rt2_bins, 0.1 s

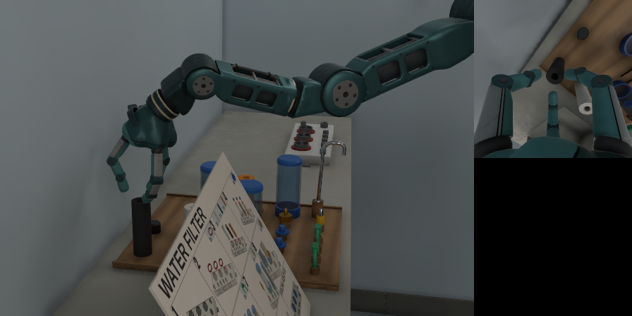R 617 426 145, 19 5 -98, -89 -41 -19, 45, tips 0 -30 152, 27 15 152, -27 15 152. Base. Camera 15 1317 554, 39 -86 -31, -91 -42 1

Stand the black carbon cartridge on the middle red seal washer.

0 128 128 128 128 128 128 177 128 128 128 128 128 128 128 128 128 128 128 128
